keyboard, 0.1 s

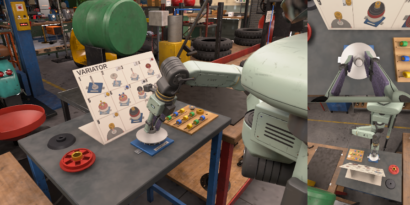R -20 422 737, -31 91 29, 69 0 72, 31. Camera 500, -1 41 91, 100 3 0

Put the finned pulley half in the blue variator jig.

> z10
